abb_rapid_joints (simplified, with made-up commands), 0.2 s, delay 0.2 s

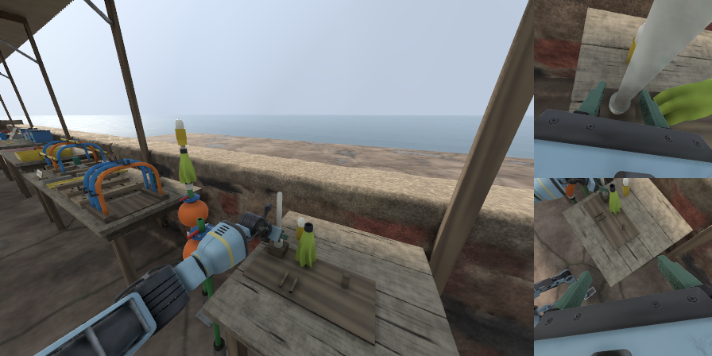R joints 13 134 33 90 -30 67 -42, 523 -291 492, 36 46 -81, 86 -50 11, 110. L joints 88 20 -41 49 -133 45 -3, 812 249 96, 74 -21 -64, -27 -96 1, 56. Torso joints 380. Base. Head 24 20. Camera 209 38 583, 86 38 -34, 41 -91 0
T_ROB_R: MoveAbsJ [12.8,134.1,33.1,89.9,-29.8,67.2,-41.8], v10, fine, tool0;
T_ROB_R: g_MoveTo 110.0;
T_ROB_L: MoveAbsJ [87.9,20.0,-40.7,49.1,-133.4,44.7,-2.9], v10, fine, tool0;
T_ROB_L: g_MoveTo 56.1;
Set_torso [379.6];
Set_base [0.0,0.0,0.0];
Set_head [24.0,20.0];

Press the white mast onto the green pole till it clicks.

T_ROB_L: MoveAbsJ [87.9,19.9,-40.7,48.9,-133.5,44.6,-2.9], v10, fine, tool0;
T_ROB_L: g_MoveTo 16.1;
Set_base [0.2,0.1,0.0];
